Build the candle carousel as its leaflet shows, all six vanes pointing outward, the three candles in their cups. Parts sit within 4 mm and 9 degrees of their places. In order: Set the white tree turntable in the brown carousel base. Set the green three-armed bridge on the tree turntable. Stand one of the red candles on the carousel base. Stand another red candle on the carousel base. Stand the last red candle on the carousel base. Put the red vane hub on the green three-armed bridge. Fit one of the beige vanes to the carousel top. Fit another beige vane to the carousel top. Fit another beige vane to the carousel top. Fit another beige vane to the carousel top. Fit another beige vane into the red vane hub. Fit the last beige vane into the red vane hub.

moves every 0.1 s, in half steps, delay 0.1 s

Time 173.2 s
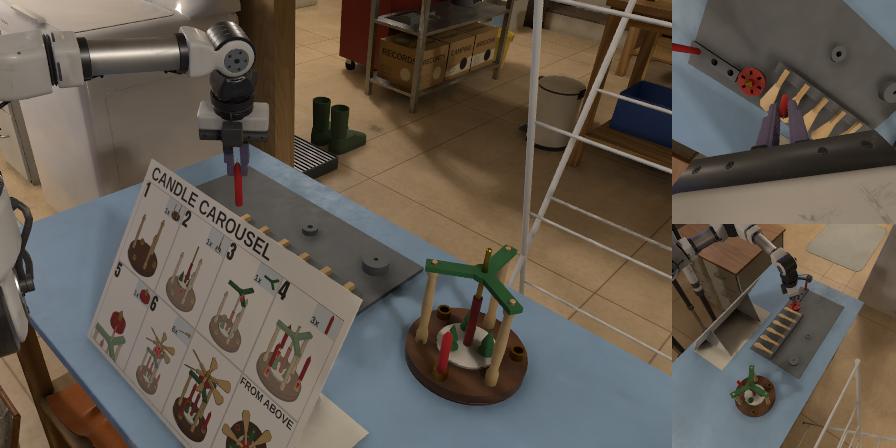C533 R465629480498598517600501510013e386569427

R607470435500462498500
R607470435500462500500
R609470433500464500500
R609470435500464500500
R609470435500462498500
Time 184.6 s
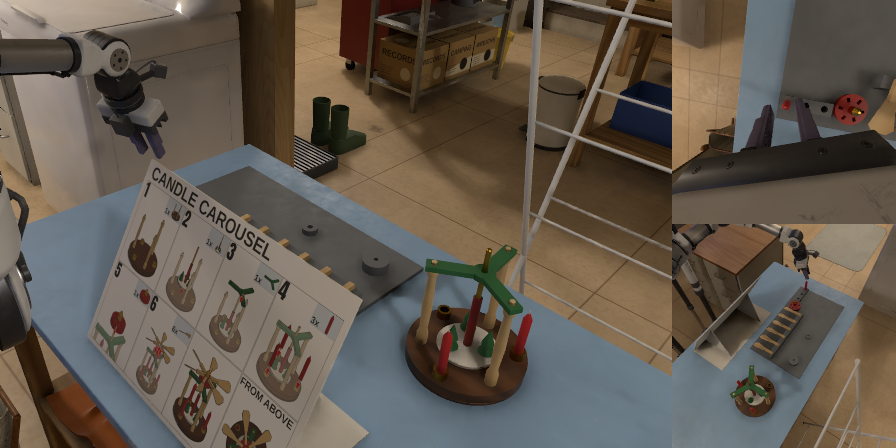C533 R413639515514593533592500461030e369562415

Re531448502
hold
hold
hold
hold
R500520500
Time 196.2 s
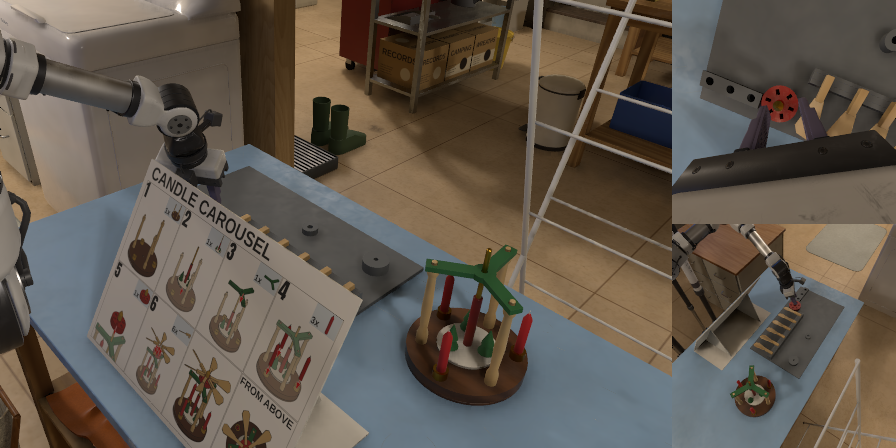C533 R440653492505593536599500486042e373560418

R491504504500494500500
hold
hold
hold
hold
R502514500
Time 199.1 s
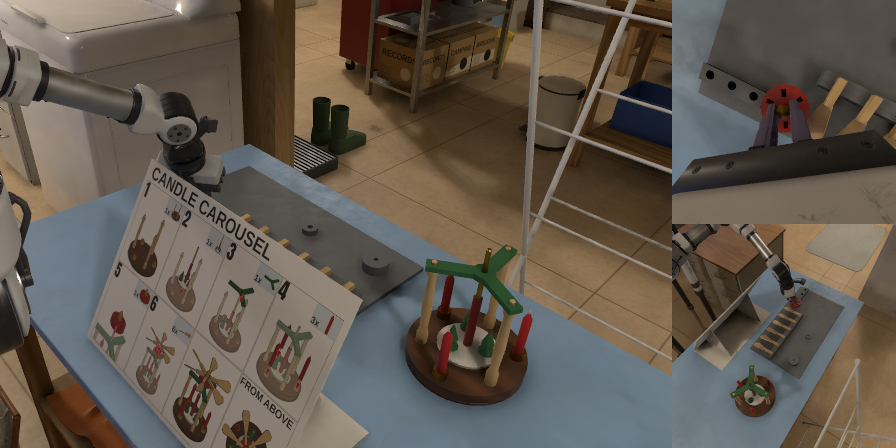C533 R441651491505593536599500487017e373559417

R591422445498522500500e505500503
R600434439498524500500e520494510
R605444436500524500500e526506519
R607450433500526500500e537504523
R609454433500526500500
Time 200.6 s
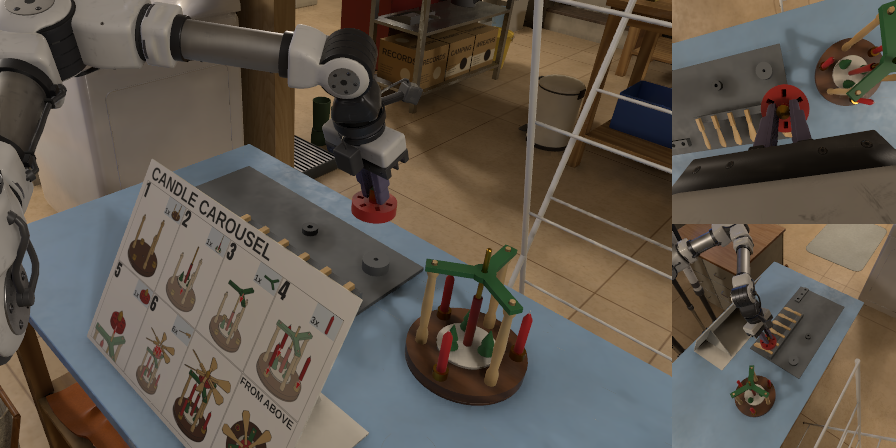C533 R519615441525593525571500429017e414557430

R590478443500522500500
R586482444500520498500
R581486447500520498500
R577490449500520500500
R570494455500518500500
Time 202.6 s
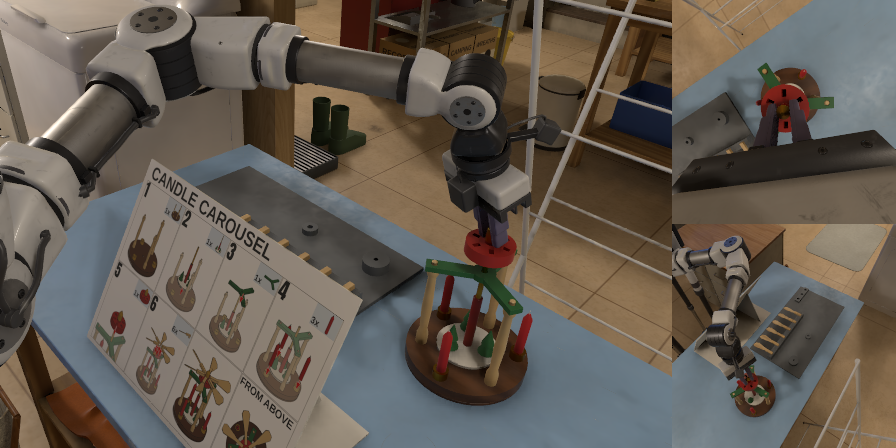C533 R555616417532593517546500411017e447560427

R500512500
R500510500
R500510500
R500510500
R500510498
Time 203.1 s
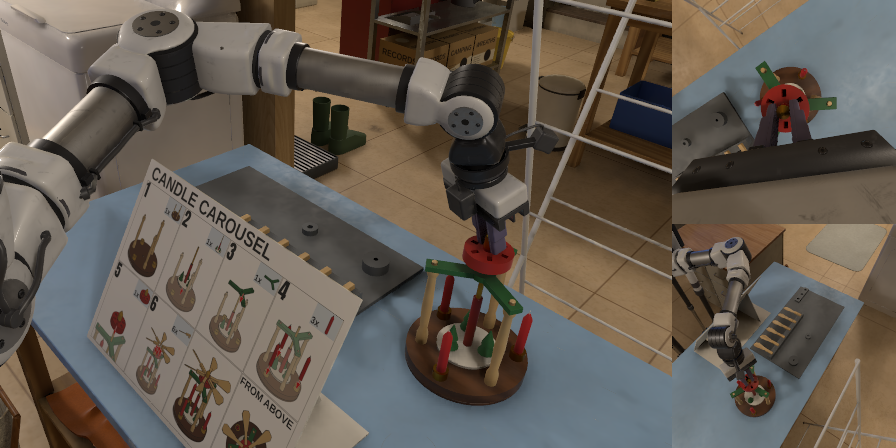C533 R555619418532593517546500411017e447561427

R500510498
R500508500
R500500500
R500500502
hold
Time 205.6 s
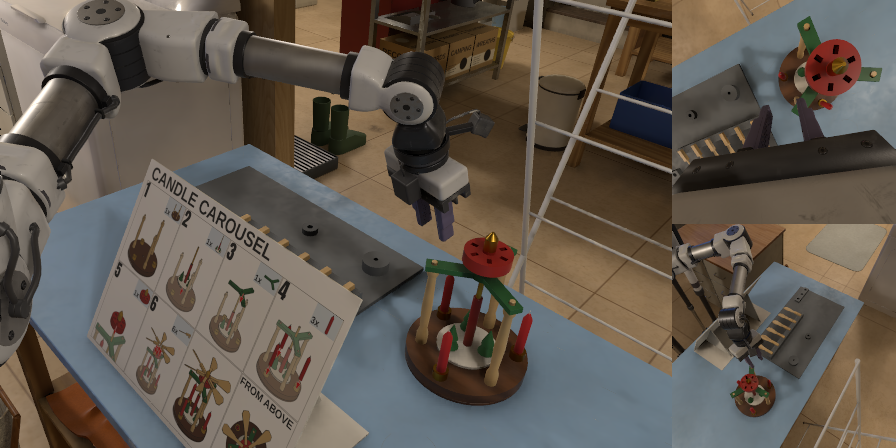C533 R533623429526595519558500419035e425561432

R422576538497486505495
R430572535496488503500
R435570532498488502500
R441568529498488502500
R450564525498490502500
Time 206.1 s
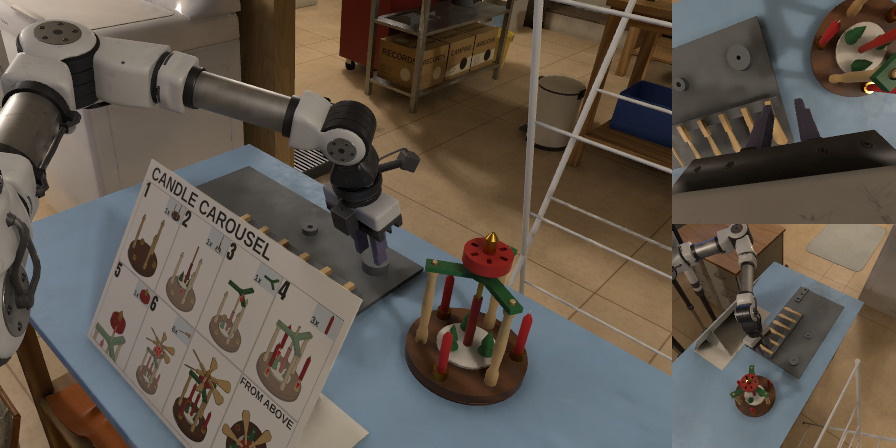C533 R514642439521596520568500427030e411569433

R465556517498494502500
R480544510498496502500
R491526506
R496508503
hold
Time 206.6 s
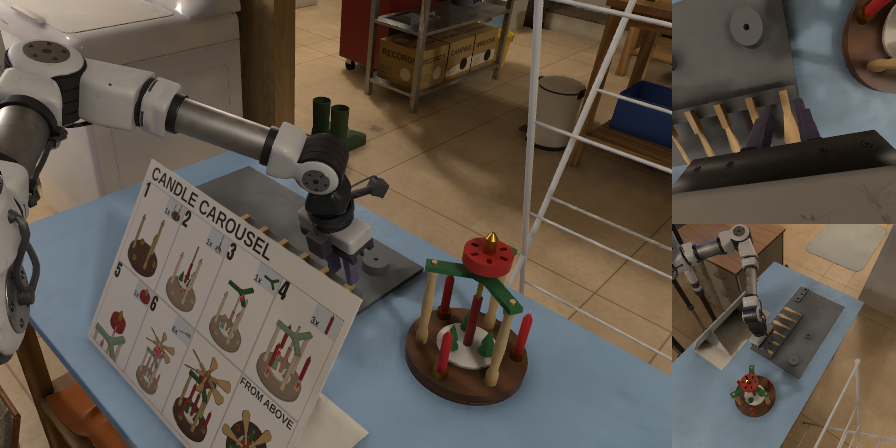C533 R507653442519596519571500430030e408574434

hold
R499518496
R496536493502502500500
R499542494
R500534498
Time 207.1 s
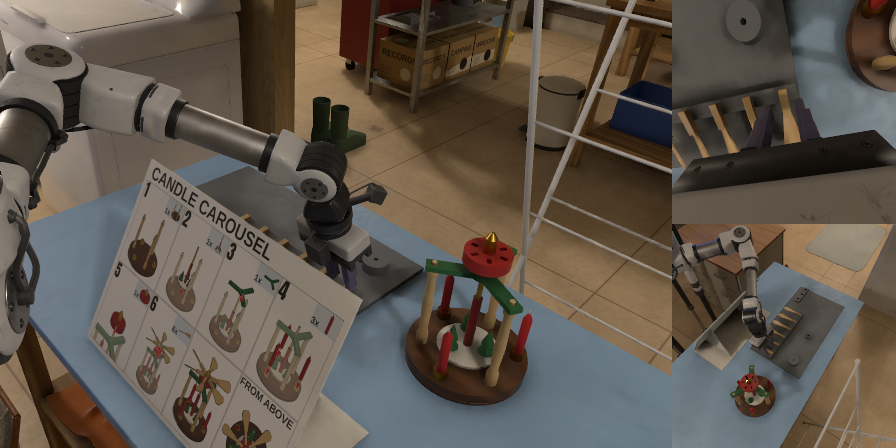C533 R506658441519596520570500429030e408576434

R500520500
hold
hold
R500500500500500500471
hold
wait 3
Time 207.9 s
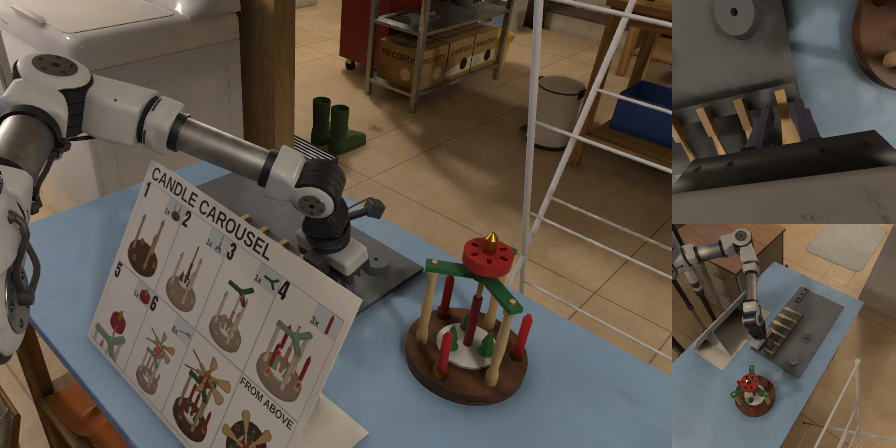C533 R506662441519596520570501429023e408578434

hold
hold
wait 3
R500484500
R500468500
R502446498
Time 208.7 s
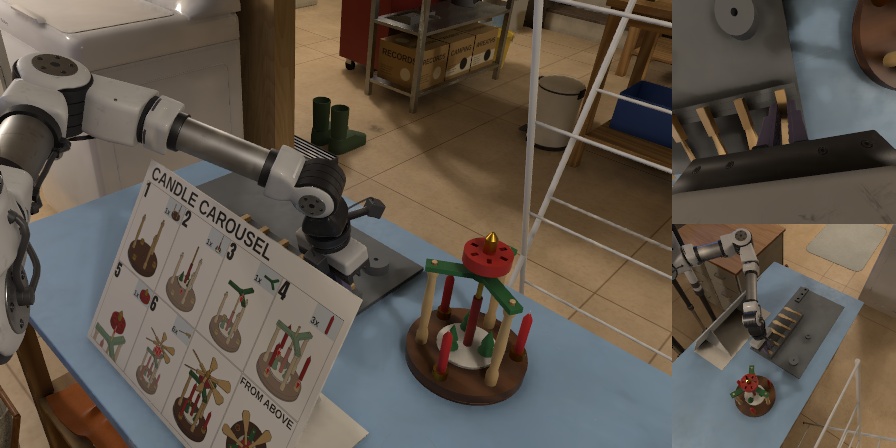C533 R506660441519596520570501429011e408576434

R507434494500496500500
R527418480498490500500
R546408466498484500500
R564408452498478502500
R570416445498474502500
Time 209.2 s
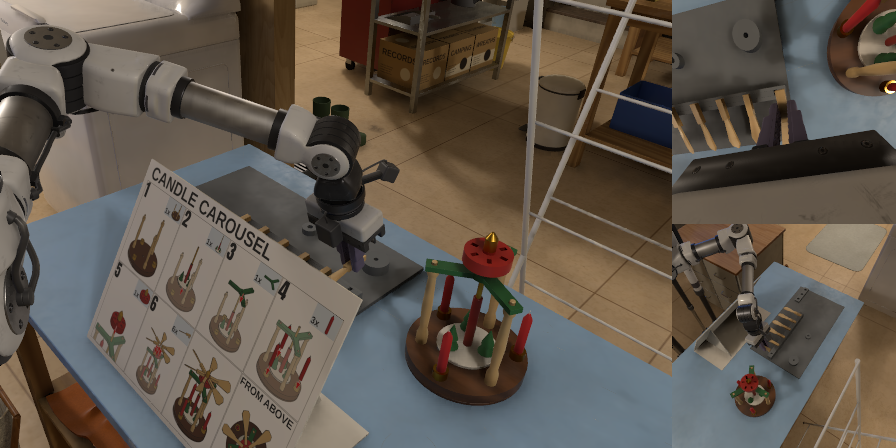C533 R513640436518596521576500435011e416565433

R576422442498472502500
R578426441498470500500
R579430439498470500500
R578436441498472500500e596498480
R576444444498474500500e594508479
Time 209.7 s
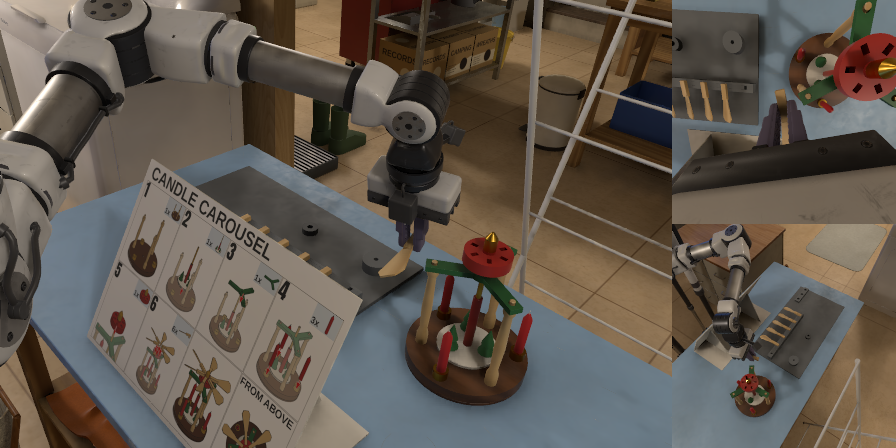C533 R533620420511597523590500457011e441557428

R572454444498474500500e590496469
R569466447500474500500e584488462
R561482451500476500500
R542510467500484498500
R522530485500492498500
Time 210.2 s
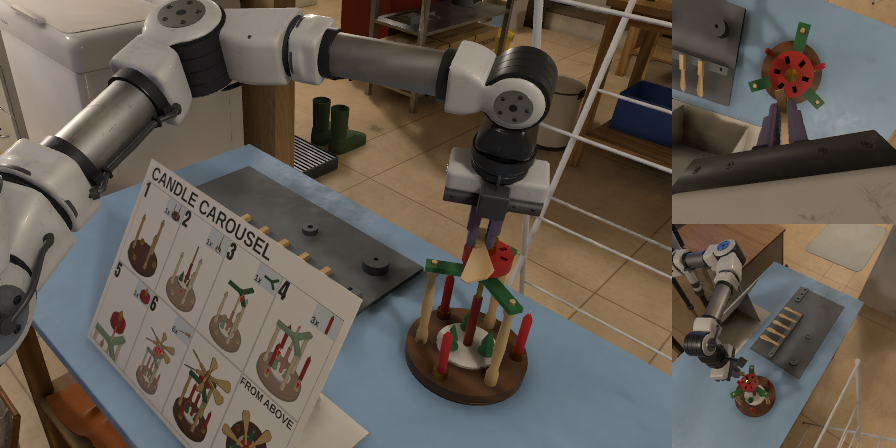C533 R551611406505597523598500479011e461556420

R507526496
hold
hold
hold
hold
R499502504
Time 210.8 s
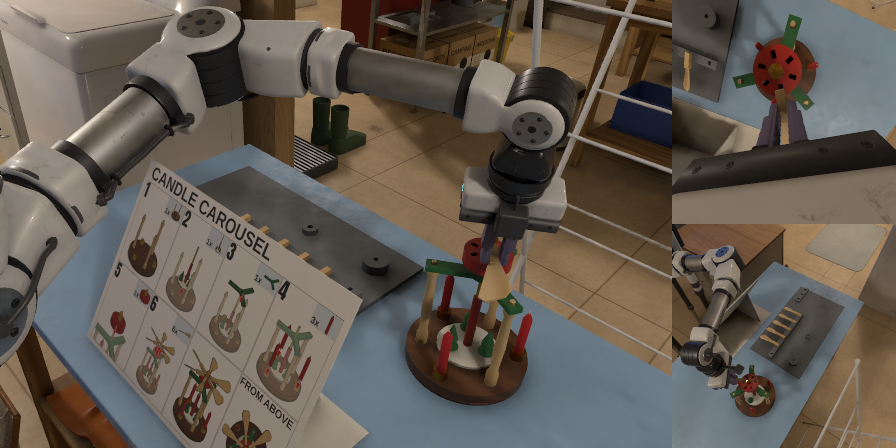C533 R552615405505597523598499481011e462558420

R499504506
R502506508498502502500
R501508506
R501508504
R500510502
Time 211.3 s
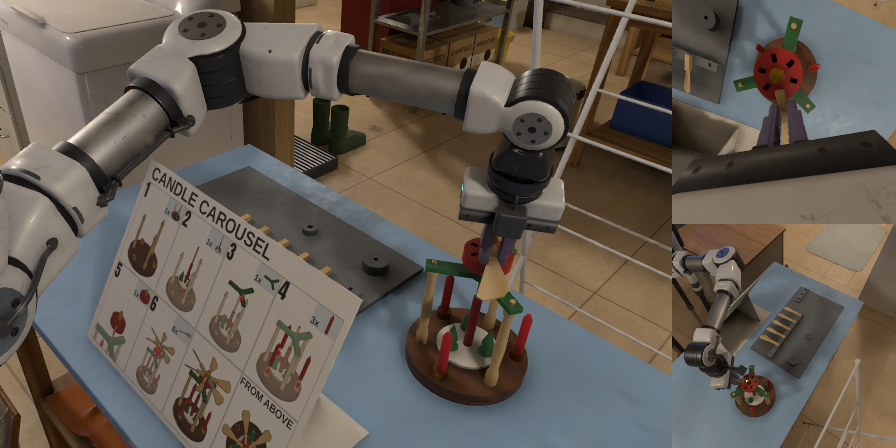C533 R552617407504597522598500480011e462559420

R500510500
R500510498
R500510498
R500510500
R500508500
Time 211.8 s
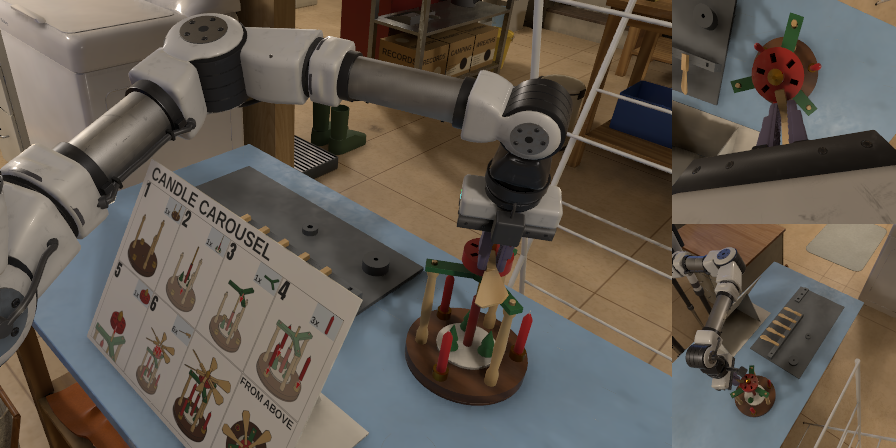C533 R552619407504597522598500480011e463560420

R500508500
R500510500
R500510500
R500500500
hold
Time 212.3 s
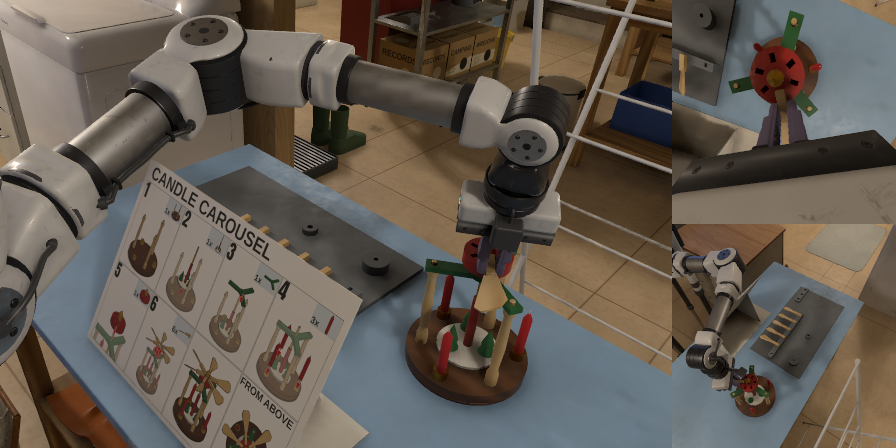C533 R552620407505597523598500480011e463560420

hold
hold
hold
hold
R500500500500500500517
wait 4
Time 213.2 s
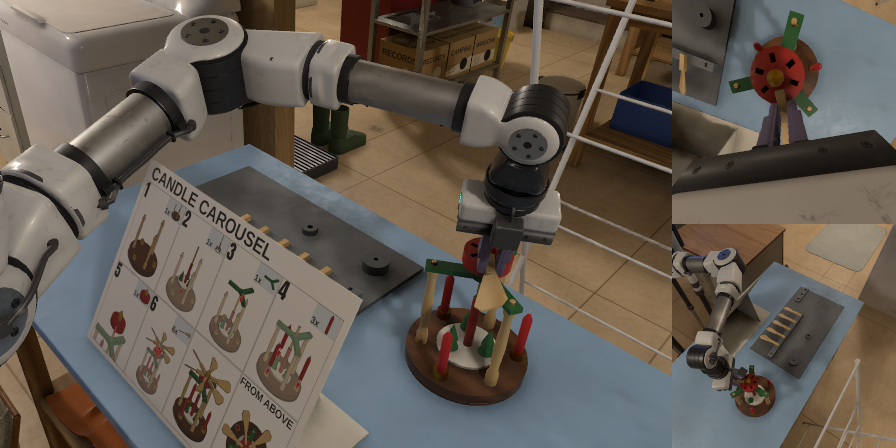C533 R552620407504597522598500480018e463560420

hold
hold
hold
R498478500
R489456508500502500500
R458460533502512500500
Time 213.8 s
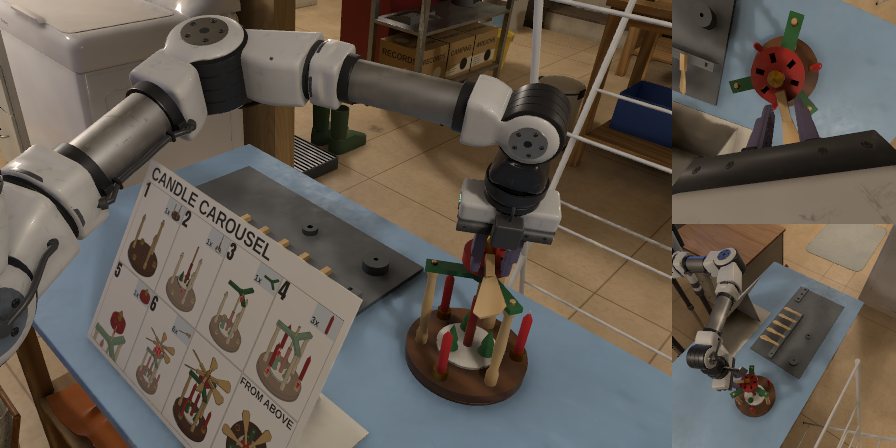C533 R552617407504597522598500480028e461558420

R426484558504522499500
R407510574505528497500
R402530577505528497500
R403544575504528499500
R407550572504528499500
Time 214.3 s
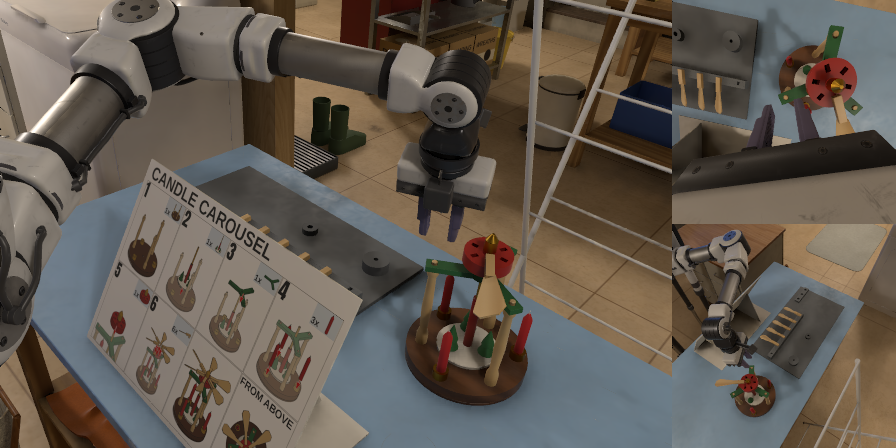C533 R531617423511596525592499460028e433559430

R410554569504526499500
R414554567504524497500
R423556561504524497500
R430558555504522497500
R438560547504518497500
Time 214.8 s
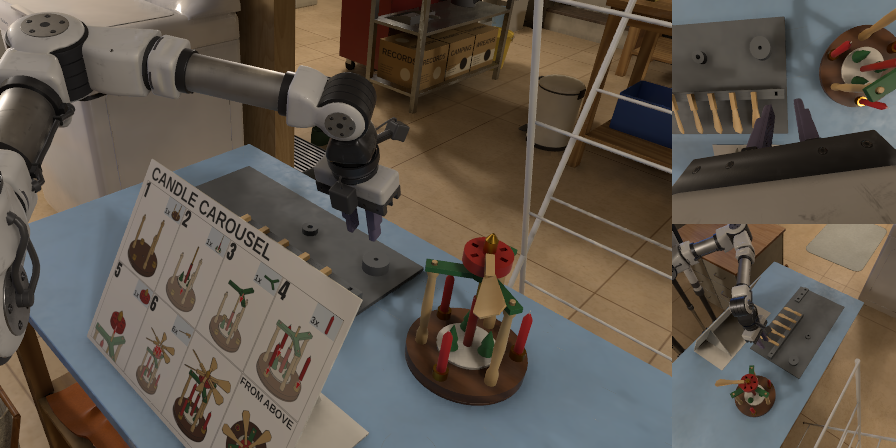C533 R509632441519595525580499440028e405568432

R445564542504514499500
R456564534502512500500
R466564525502510500500
R479558517502506498500
R489548508
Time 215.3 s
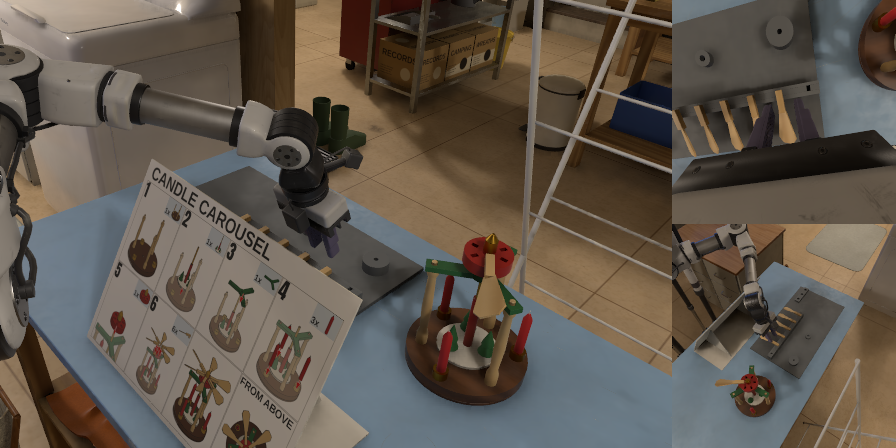C533 R497648450523594525572500431028e394577431

R496528503500502500500
R500510500
hold
hold
Re502486500
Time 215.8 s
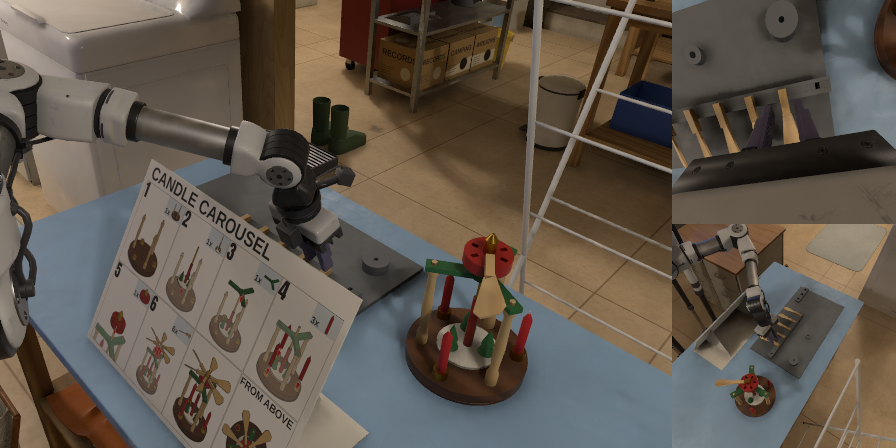C533 R497653451524594524571500430028e394579431

Re510456498
Re520432496
Re525424493
R500500500e529424490
R498500500e532426487
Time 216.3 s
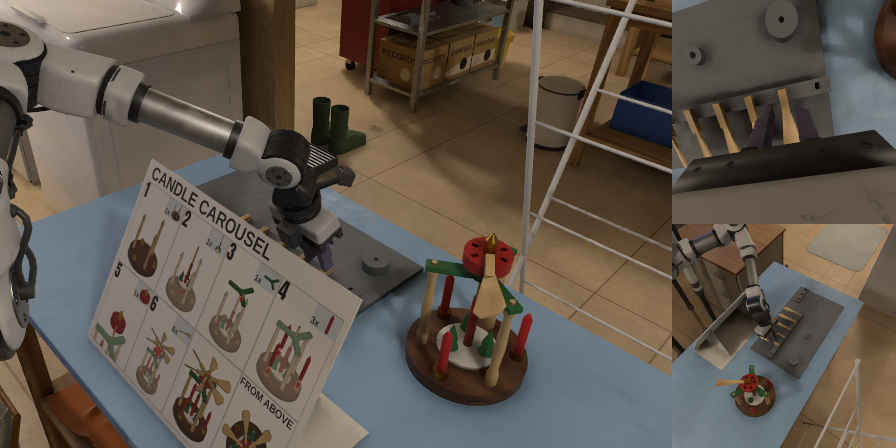C533 R497653451524594525571500430028e399563430

Re536428485
Re534438485
hold
hold
hold
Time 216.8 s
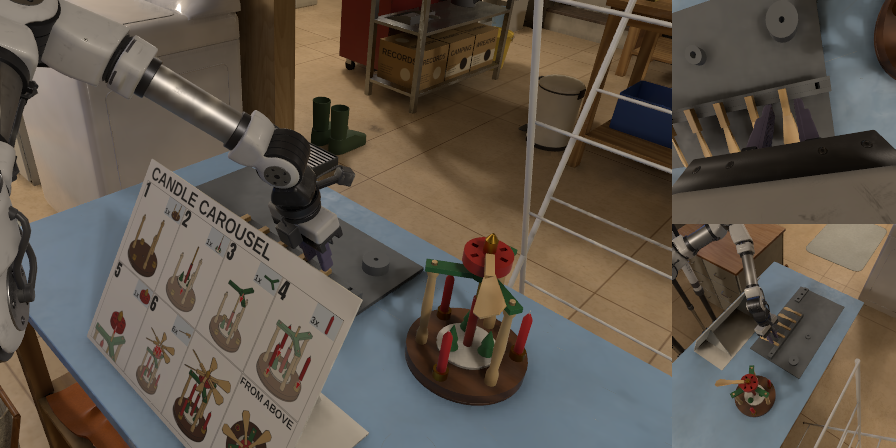C533 R497653451524594524571500430028e405552427

R500500502500498500500
hold
R500502500
R500518502500502500500e500524508
R502534502e493548516
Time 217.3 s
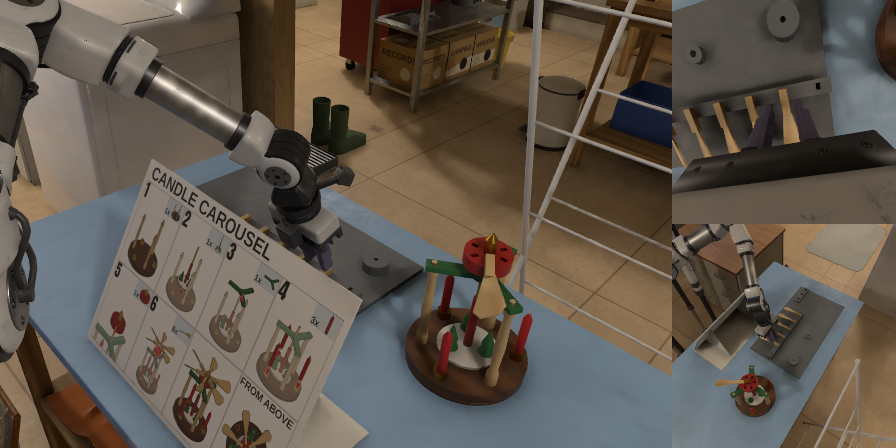C533 R497655451524594525571500430028e405553428

R502542502e489562518
R502536502e489562517
R502520500e494538509
R500506500e496514503
hold
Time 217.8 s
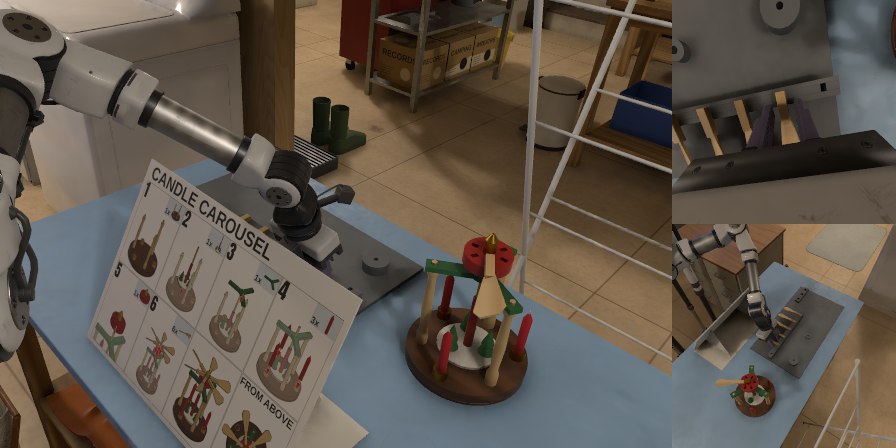C533 R497662451524594524571500430028e402565431

R500500500500500500472
hold
hold
hold
hold
hold
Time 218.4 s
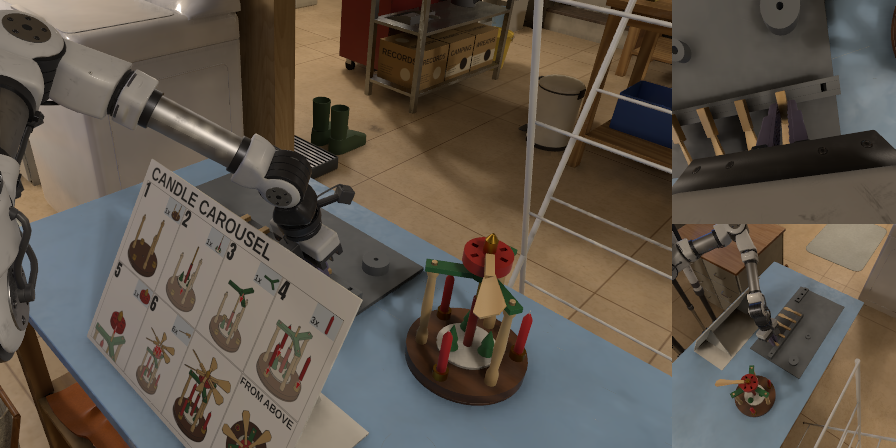C533 R497662451524594524571500430011e402565431

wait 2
R500486500
R500468500500502500500
R505448497500508500500
R515440495500518500500
R534440489498536502500
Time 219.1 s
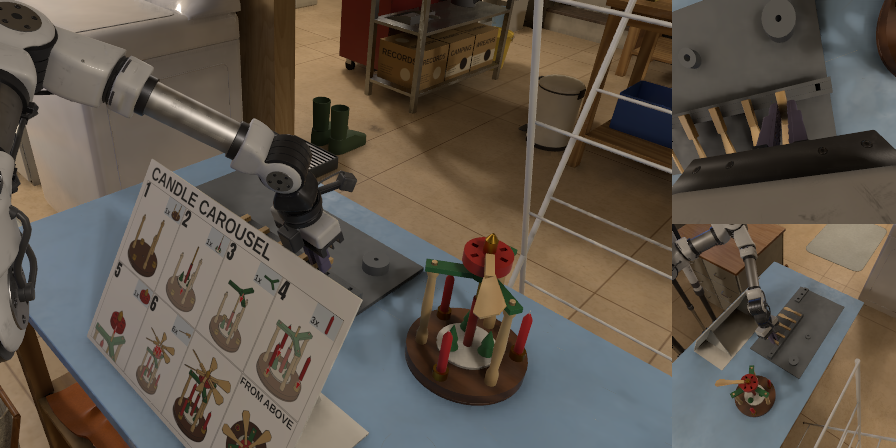C533 R499652451525594523566500425011e401560429

R552442483498554502500
R559446478498564500500
R557450478500568500500
R557452478500568500500
R559454478500568500500
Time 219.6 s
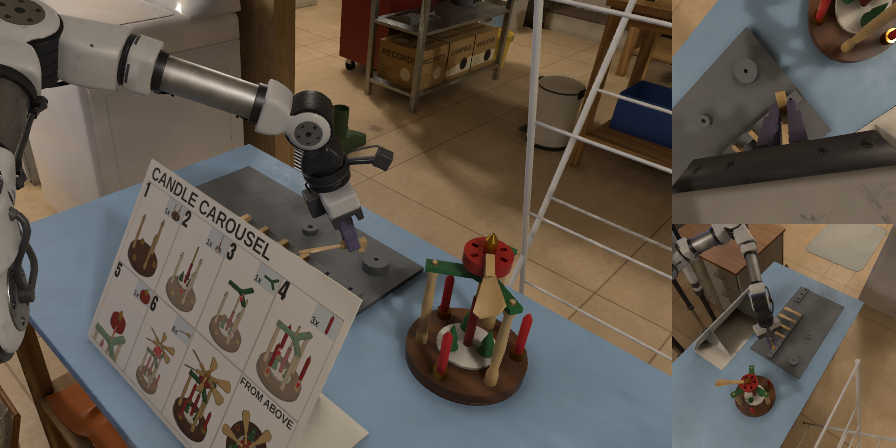C533 R513638445532594506517500401011e406561431

R557456478500566500500
R555456479500566502500
R555456479500568502500
R555458479500568500500
R553460479500566500500
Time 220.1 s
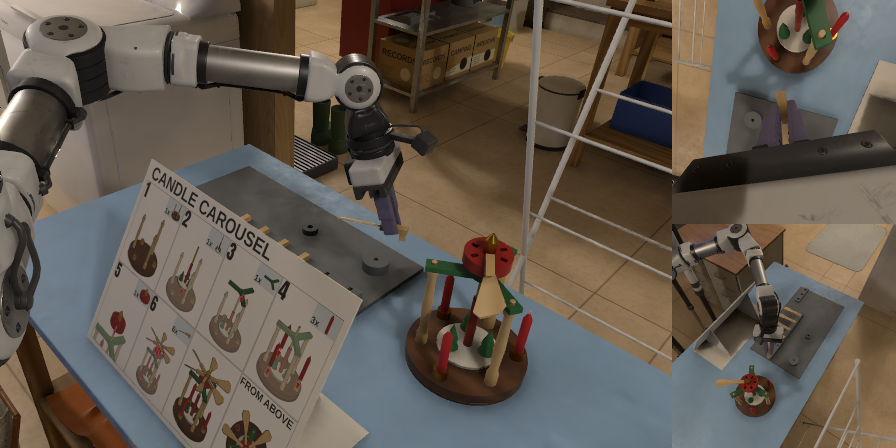C533 R527627440529595487458500409011e420567433

R553460481500566502500
R553460479502566502500
R553462479502566500500
R551464481502566500500
R551466481500566500500
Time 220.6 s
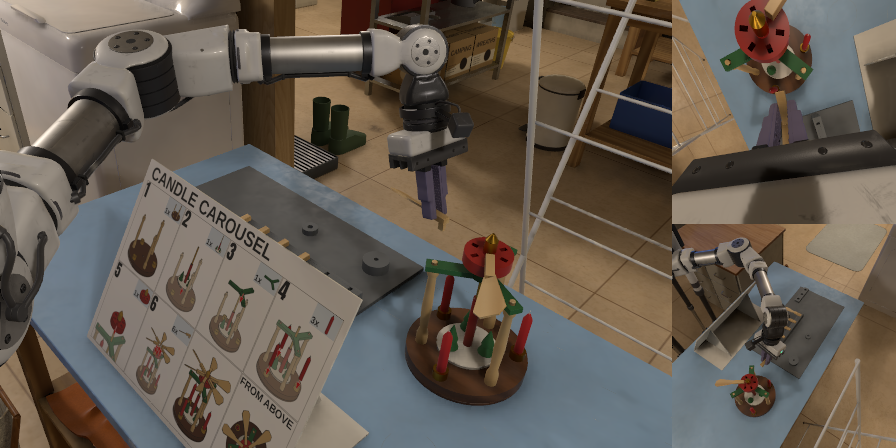C533 R541617434516595473414500449011e443569431

R552468483502566500500
R550472484502566500500
R550480484502566500500
R548492484502562500500
R536512488502546500500
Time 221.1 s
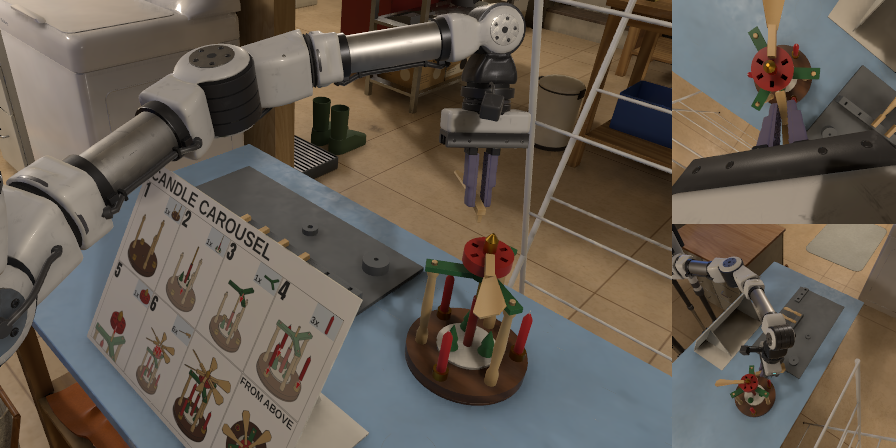C533 R554611430499595469400501506011e469569419

R521528494504528501500
R508524498502512500500
hold
hold
hold
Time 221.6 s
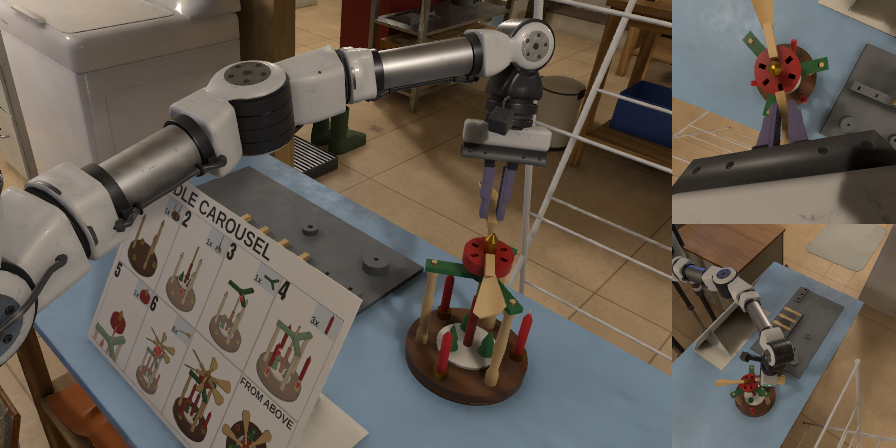C533 R556615429495596471402501519011e475571415

R500502498
R501504496500502500500
R500506492
R498506490
R498504490
R498504492498502500500
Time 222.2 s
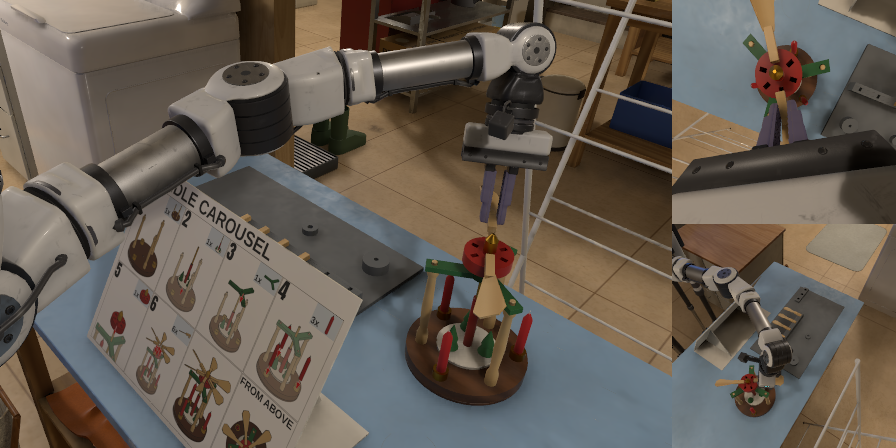C533 R556616427495596471402501520011e473571416

R499506494
R500510498
R500510500
R500510500
R500510500
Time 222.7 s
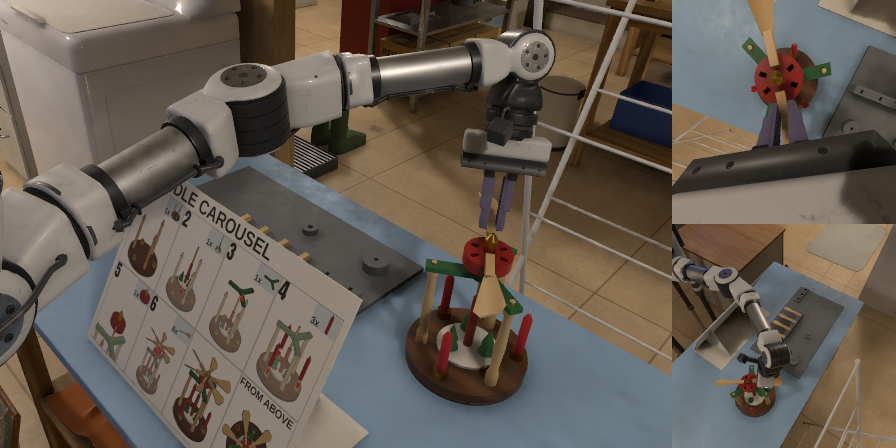C533 R556618426494595470402501521011e473572417

R500512502
R500512502
R500510502
R500510502
R500510502
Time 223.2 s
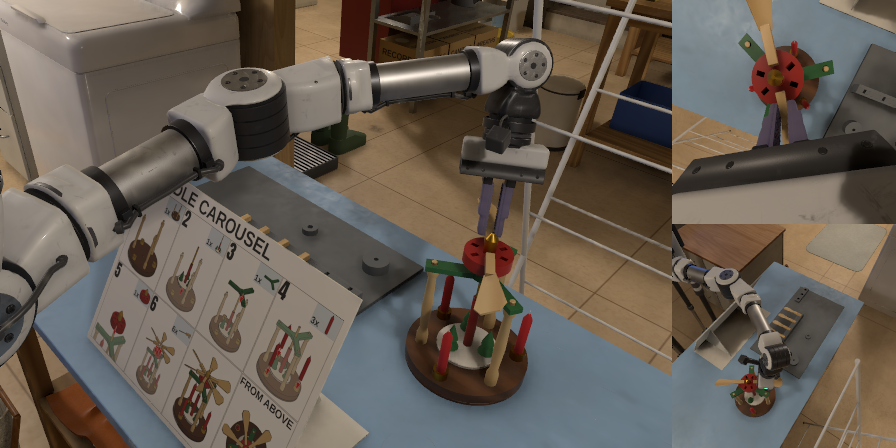C533 R556620426494595470402501521011e473573417

R500500500
hold
hold
R500500500
hold
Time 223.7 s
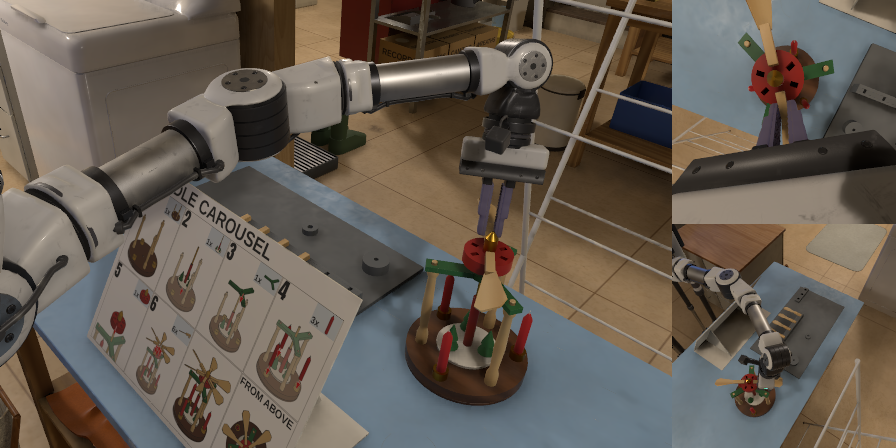C533 R556620427494595470402501521011e473574417

hold
hold
R500500500500500500517
hold
hold
hold
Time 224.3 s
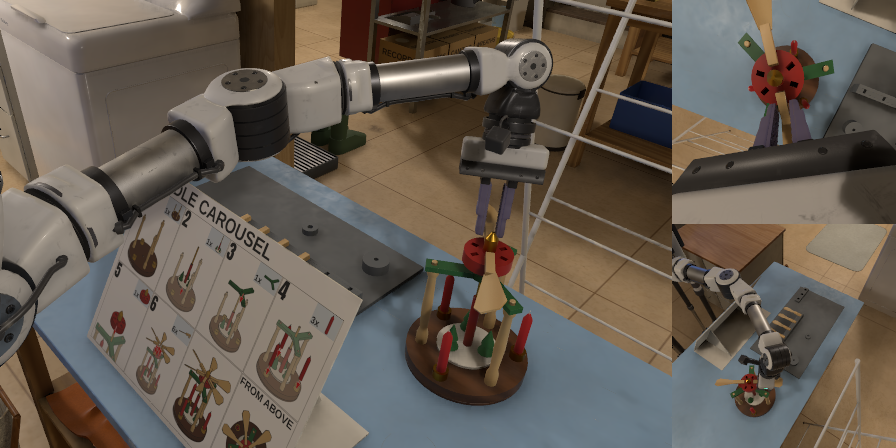C533 R556620427494595470402501521024e473574417

hold
hold
R498478500502498500500
R493458504502492500500
R474460511502470500500
R455482521500448500500
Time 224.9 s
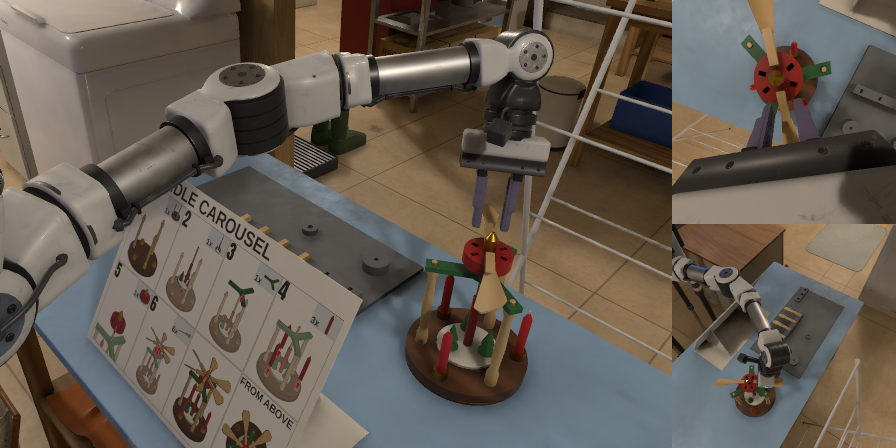C533 R555615427496596471401501516028e469570419

R443504530502436500500
R441518530502434502500
R439526529502434502500
R439530531500432502500
R439532531500432500500
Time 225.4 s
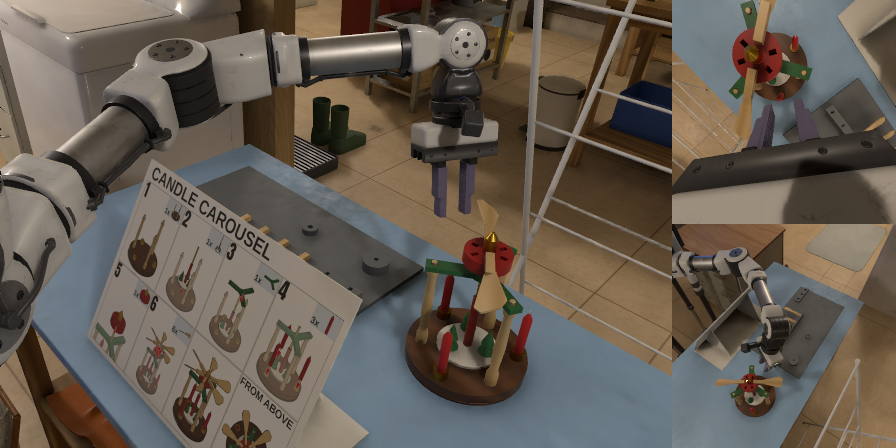C533 R542617434510596475406500465028e448569429

R439534531500432502500
R439536531500432502500
R439538531502432502500
R437540533500434502500
R437540533500434502500
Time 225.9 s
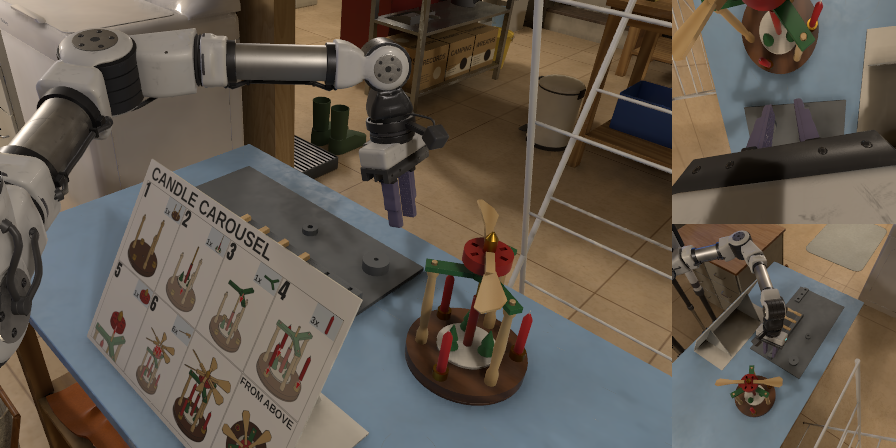C533 R524627443522597488449501414028e420568434

R437540531501432504500e437480492
R437540531501432504500e447476490
R435540532500434502500
R435542532498434502500
R435542532498434502500
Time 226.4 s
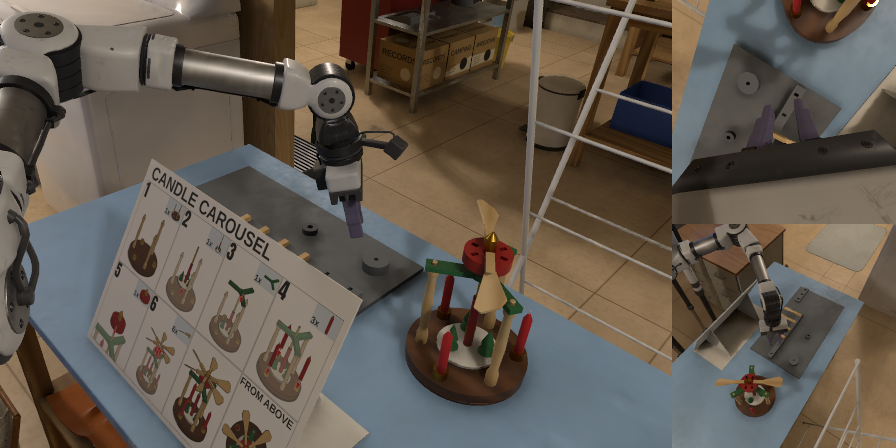C533 R510637451524597501502500400028e408564432

R435542532499434504500
R435544530499434504500
R439546529498436502500
R448544523500448502500
R462536516500462502500
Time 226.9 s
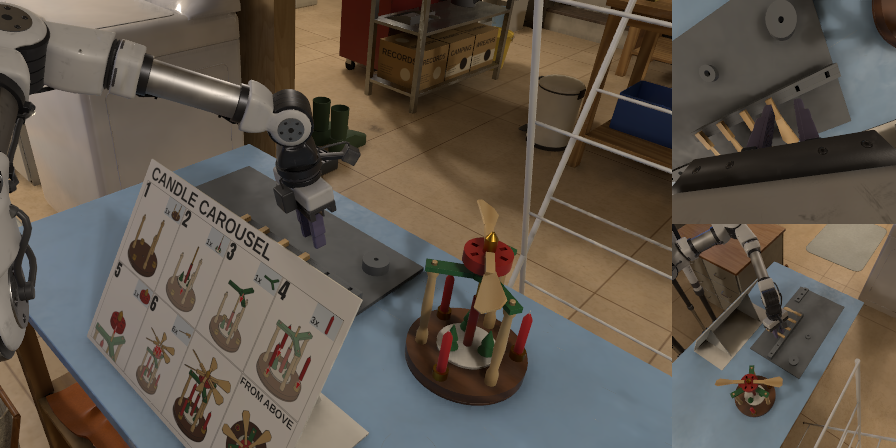C533 R493648459517598512558499418028e399562429

R481520508500480500500
R493508504500492500500
hold
hold
R500518500
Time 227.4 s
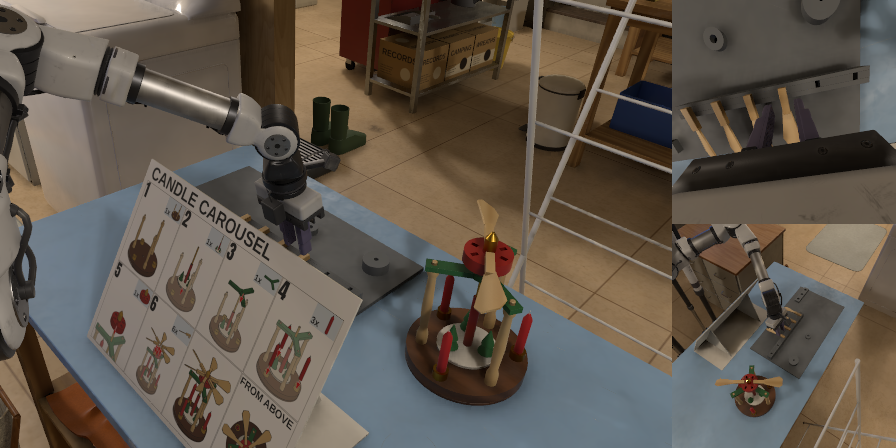C533 R487653461514598515572500430028e397562429

R500536502500502500500
R500544502
R500536500
R500520498
hold
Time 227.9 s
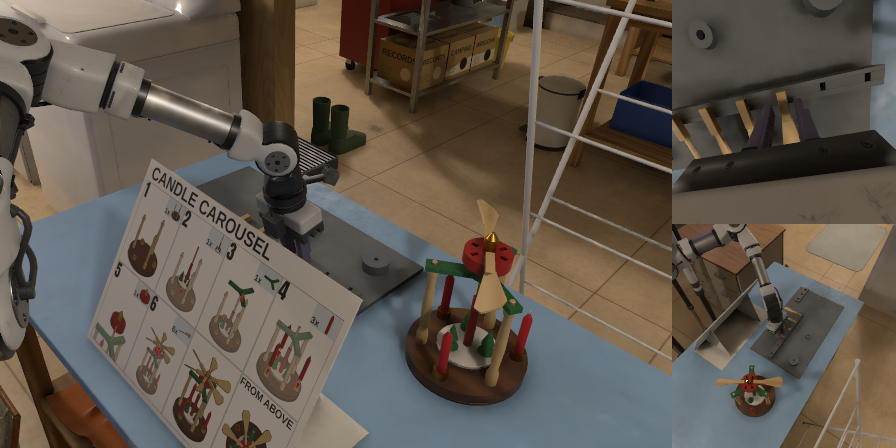C533 R487662461514598514571500430028e399567431

hold
R500500500500500500472
hold
hold
hold
hold
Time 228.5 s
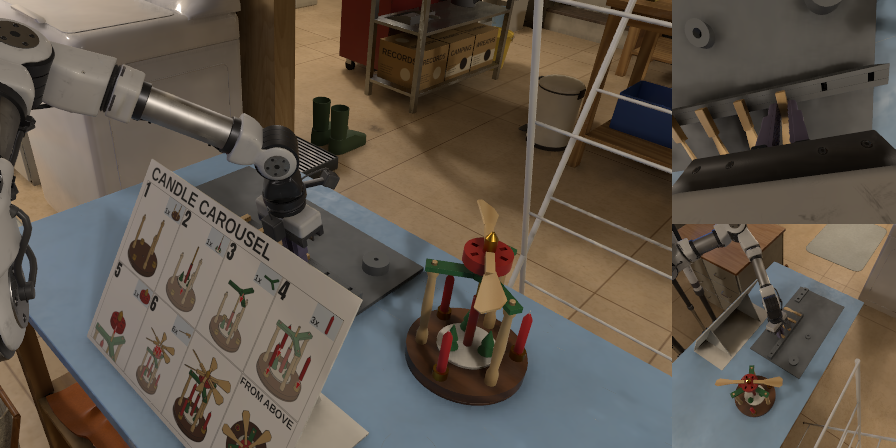C533 R487662461514598514571500430011e399567431

hold
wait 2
R500486500
R502468500
R505444497500508500500
R515430493500518500500
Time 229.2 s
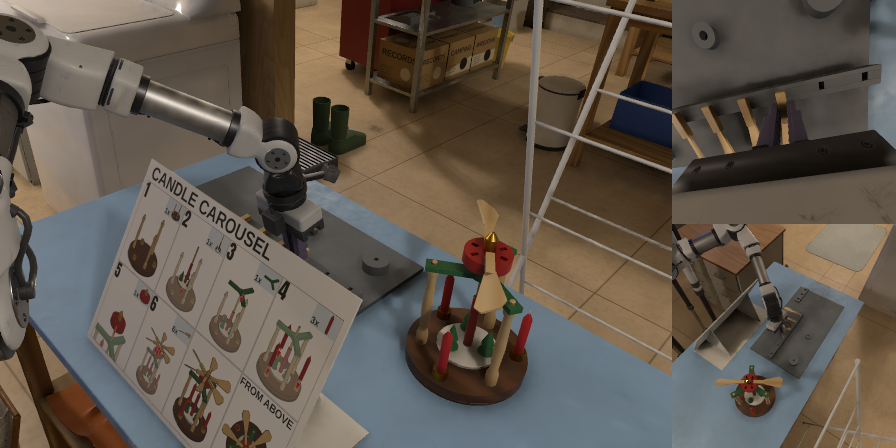C533 R488655461515598514570500428011e398564430

R532428485500538500500
R549434478500558500500
R556444472500568502500
R555452470498570502500
R556456472498568500500
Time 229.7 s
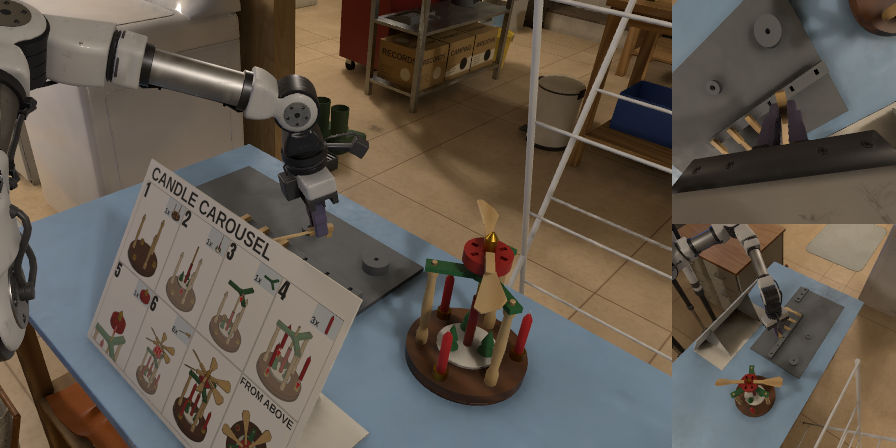C533 R499639455519598506527501404011e402561430

R556460472500568500500
R553462471500570500500
R553464471500570502500
R554466473500570502500
R554466473500570500500
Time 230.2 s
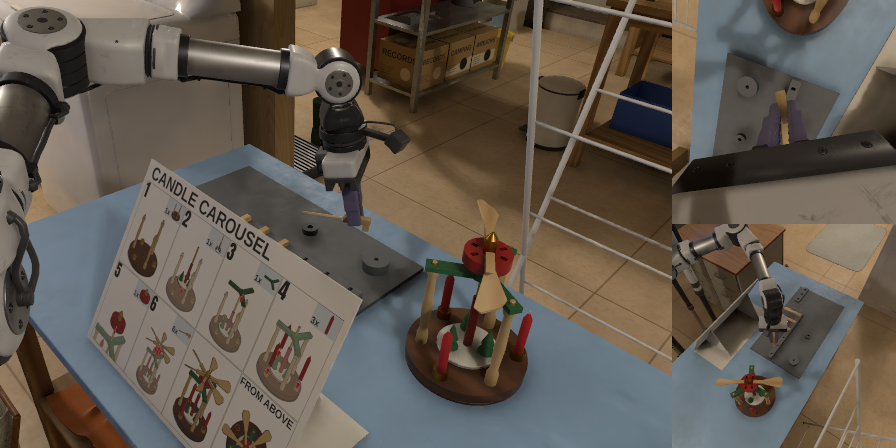C533 R513629447518598494465500406011e414564432

R551466471500568500500
R552468473500568500500
R552468473500568500500
R552470473502570502500
R552470473502570502500
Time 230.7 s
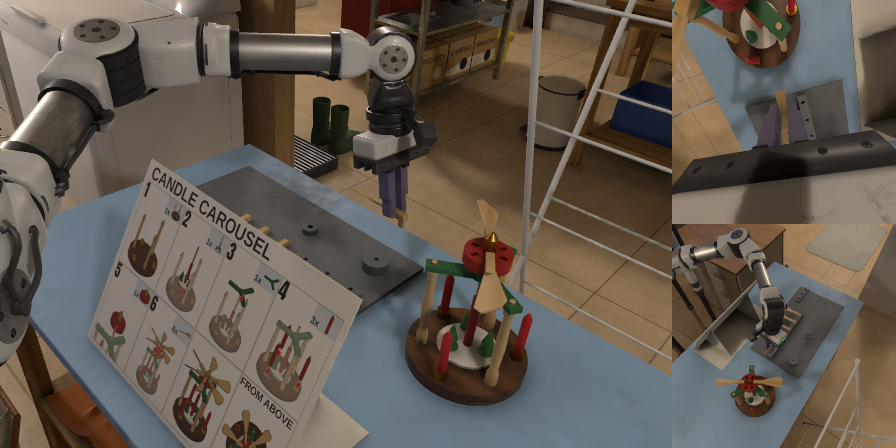C533 R527621440510598485417500445011e431566432

R550470473500568500500
R550472473500568500500
R550472475502568500500
R552474475502568500500
R550474475502568500500
